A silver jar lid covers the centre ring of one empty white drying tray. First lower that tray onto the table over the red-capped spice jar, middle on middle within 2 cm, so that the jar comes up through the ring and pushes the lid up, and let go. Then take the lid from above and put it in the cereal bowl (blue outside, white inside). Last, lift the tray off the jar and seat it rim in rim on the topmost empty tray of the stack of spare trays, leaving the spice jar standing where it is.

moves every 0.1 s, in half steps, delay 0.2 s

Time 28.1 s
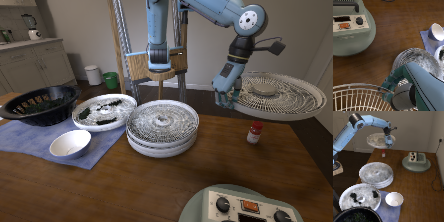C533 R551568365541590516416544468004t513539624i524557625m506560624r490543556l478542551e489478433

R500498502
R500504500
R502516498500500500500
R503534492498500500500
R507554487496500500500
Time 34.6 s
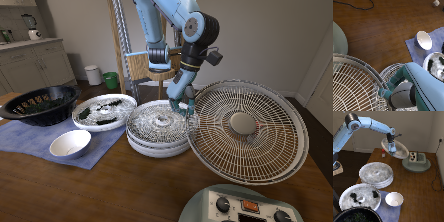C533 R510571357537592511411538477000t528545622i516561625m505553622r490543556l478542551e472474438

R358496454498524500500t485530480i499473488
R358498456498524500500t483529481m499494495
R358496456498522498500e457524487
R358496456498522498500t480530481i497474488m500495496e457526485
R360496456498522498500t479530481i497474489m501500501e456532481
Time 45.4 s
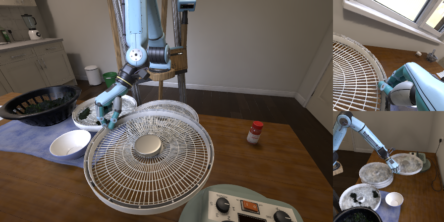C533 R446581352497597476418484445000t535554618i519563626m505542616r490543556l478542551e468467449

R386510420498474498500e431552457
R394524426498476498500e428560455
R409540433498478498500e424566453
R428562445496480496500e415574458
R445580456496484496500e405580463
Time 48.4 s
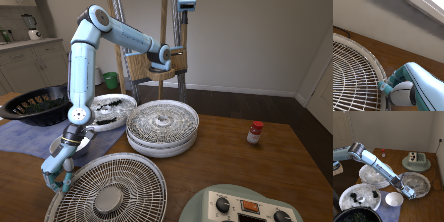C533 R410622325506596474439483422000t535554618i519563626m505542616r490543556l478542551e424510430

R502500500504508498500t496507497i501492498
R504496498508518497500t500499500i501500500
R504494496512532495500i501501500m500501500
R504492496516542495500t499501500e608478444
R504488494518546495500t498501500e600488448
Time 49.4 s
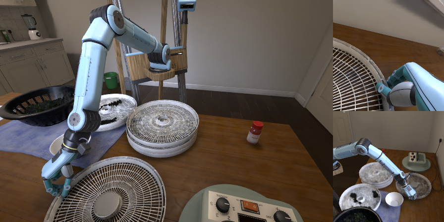C533 R410623323503599484417494445000t536549619i518567626m505548618r490543556l478542551e442509419

R506492496517548487500t484476501i502508499m501520504r500499503l501500503
R504492496515548487500t491491502i503500500m501507503
R502490496513548485500t497498501i502501500m500502501r500500502l500500502
R502490496513548485500t501498501i502504500m500503501r500500502l500500502
R502488496511546485500r500500502
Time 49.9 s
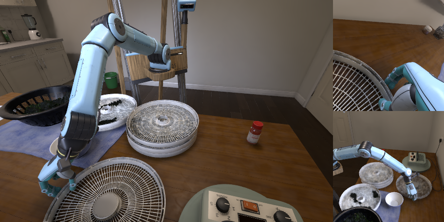C533 R411621322508600494403506475032t515523623i521573626m506569625r490540561l478540555e442517415

R502484496511546485500t500498500i501501500m500502500r500500502l500500502
R502466498507540487500t500497500i501502500m500503500r500500502
R502450500505532492500t500496500m500504500r500500502
R500452502502520496500r500500502l501499501
Ri500499500
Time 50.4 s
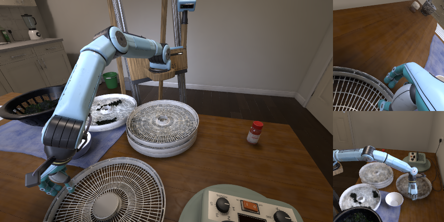C533 R411619321516599498402516507036t515522624i524576626m506571625r490541564l478540558e443527411

Ri500498500
hold
hold
hold
Rt500499500i500501500m500499500
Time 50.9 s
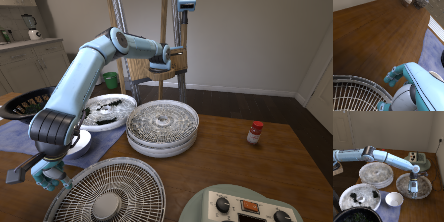C533 R411614321518598497403518516042t515519624i524576626m506575625r490540566l479539559e444527411

Rt499493501i498509501m499490495
Rt499482501i495520501m499477480
Rt500475500i493524499m500472461
Rt501477498i494520497m500481457
Ri496510497m500493475
Rm501498492
Rm501500496
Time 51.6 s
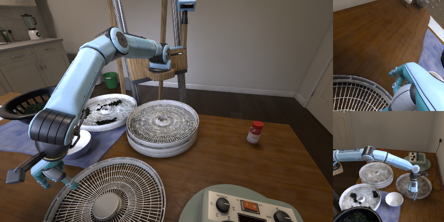C533 R411614321518598497403518516065t515493625i517602625m506544586r490540566l479539559e444527411

hold
Rt500507501i500498501
Rt500510501i500494501
Rt500512501i500491501
Rt500511500i500490500
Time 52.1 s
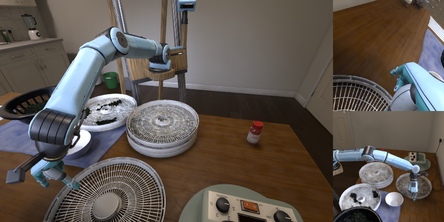C533 R411614321518598497403518516066t516492624i515604624m506544574r490540566l479539559e444527411

Rt499511500i499491500
Rt499511500i499490500
Rt500511500i500490500
Rt500511500i500489500
Rt500510500i500490500
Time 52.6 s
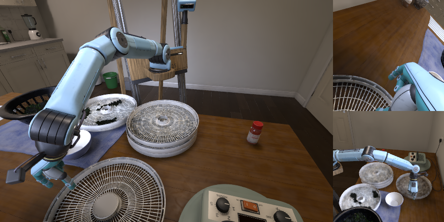C533 R411614321518598497403518516043t515508624i515589625m506544574r490540566l479539559e444527411

Rt500507500i500489500
Ri501493499
Rt500497500i501500500
Rt500499500i500499500
Rt500507499i500494500
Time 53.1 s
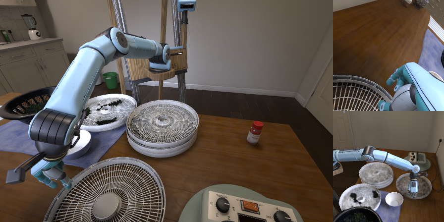C533 R411614321518598497403518516021t515522624i515572625m507544574r490540566l479539559e444527411

Rt502524494i502478494m500500497r500500497l500500498
Rt500501500i500501500m499500500r499500500l500499500
R500498502500502500500i499507502m500500501r500500501
R500500502500504500500m500500502l500500501
R498504500500506500500
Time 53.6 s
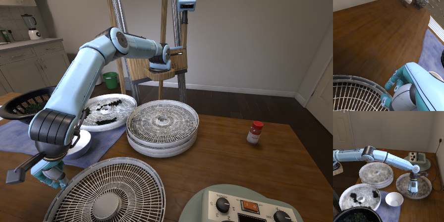C533 R411614321518598497403518516008t515531623i516564624m506543573r490540565l479539559e444527411

R496512498500508500500
R496518498500510500500
R498528500
R498530500
R498532502
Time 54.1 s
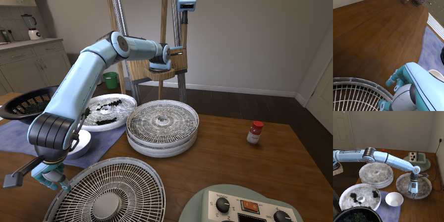C533 R411616320518598496404518520019t515523624i515571626m506543574r490540566l479539559e444530410

R498524502
hold
hold
hold
hold
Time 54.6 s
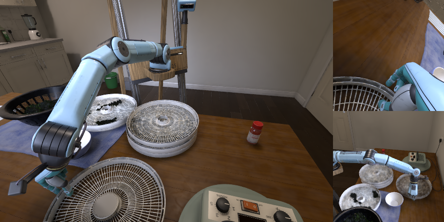C533 R411622320518598496404518521019t515523624i515571626m506543574r490540566l479539559e444535408

R500500502t500502500i500497500
R502502502t501505500i501494499
R502504502t502519495i503480494m500500498r500500498l500500498
Rt500501500i500498500m499500500r499500500l501500500
R500500502t499499501i498505501m500500501l500500501
Rt500508498i500493498m500500499r500500499l501500500
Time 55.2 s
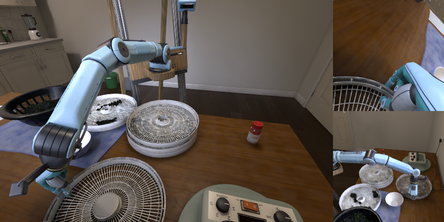C533 R411623320518598496404518521002t516534622i517559623m506543573r490540565l478539558e444535408

R500498502t503530488i505472487m500500497r500500497l500500498
R500498502t500498501i500503501m500500501r500500501l500500501
Rt500503500i500499500m500500501r500500501l500500501
Rt502519493i503484494m500500499r500500499l500500499
Rt504533484i506470485m500500497r500500497l501500497
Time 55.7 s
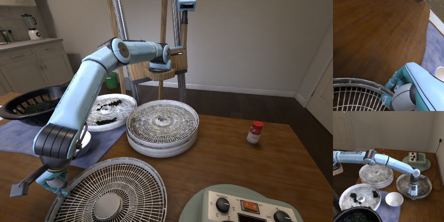C533 R411623320518598496404518521001t515535623i516559624m506543573r490540565l478539559e444536408

Rt505532482i506470483m500500497r500500497
Rt505535480i506469481m500500497r500500497l501501498
Rt505537479i507466479m500500497r500500497l501501498
Rm500500497l500500498
Rt506537479m500500497r500500497l500500498
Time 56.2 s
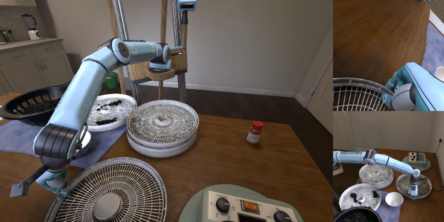C533 R411623320517598496404518521000t515538622i517557623m506544569r490540562l479540556e444536408

Rm500500497l500500498
hold
Ri507466479m500500497r500501498l500501498
hold
hold
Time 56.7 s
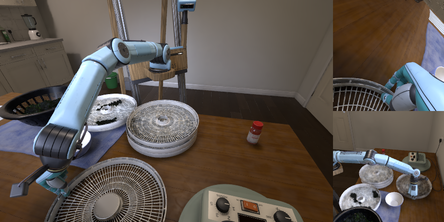C533 R411623320517598496404518521000t515538623i517557623m506544565r490540558l479540553e444536408

R500494504500500496500m500501499r500501499l500501499
R498488504497500492500
R496480504495500482500
R494472502494500474500r499502499
R494466502492500469500
R492462503492500467500
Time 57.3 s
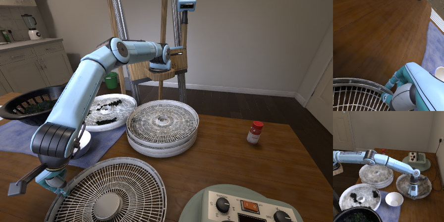C533 R410622320521598496405521521000t515537623i517557623m507545563r490542556l478542551e443535409

R494454504494500470500
R494448504494500474500t506539477i507468480
R498446504
R498452504
R500466502500500494500
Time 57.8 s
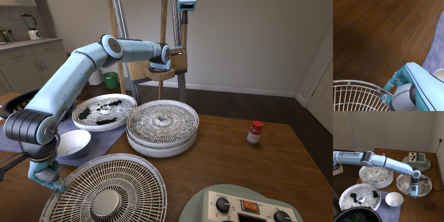C533 R410615320539592492410540520000t516535624i517555623m507545563r490543556l478542551e436533413

R500480502
hold
R502494504498500496500t506541476i507469481
hold
hold
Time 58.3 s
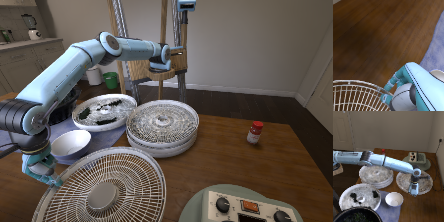C533 R410609320542590491412543520000t516535624i517555623m507545563r490543556l478542551e435532414

hold
R500486502
R500474502
R500454502
R500434504500498498500
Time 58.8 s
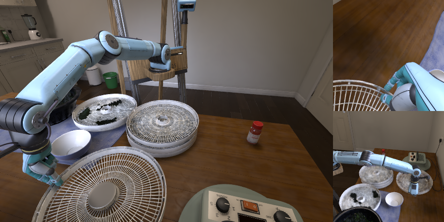C533 R410609320543590490412544520000t515535624i517555623m507545563r490543556l478542551e434531414

R502412506
R505394508498496500500
R517390511498494500500e515434517
R531396516498492500500e516424523
R554412522500490500500e518418529
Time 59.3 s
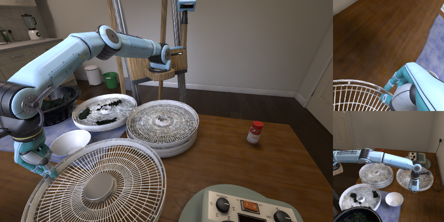C533 R410597320543590491412544519000t516535624i517555623m507545563r490543556l478542551e435525416

R572432529500488498500
R597456537500486498500
R616474544500484498500
R628486549498482498500
R634492550498482498500
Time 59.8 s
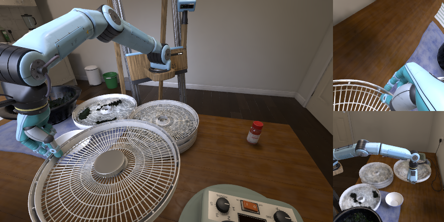C533 R420581324542590493410543513000t515535624i517555623m507545563r490543556l478542551e438509421

R634494550500482498500
R636496550500482498500
R636496550500482496500
R636496550500482496500
R636496550500482496500e549454518
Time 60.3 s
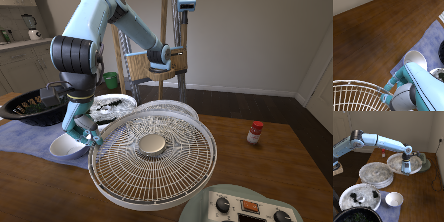C533 R446580333542591497409542502000t515535624i517555623m507545563r490543556l478542551e444493429

R636496550500482498500e553458516
R632496550500482498500t507541475i507469482e553464512
R626496547500484498500e545470511
R611496542502486498500e539478507
R593496535502488498500e532484504
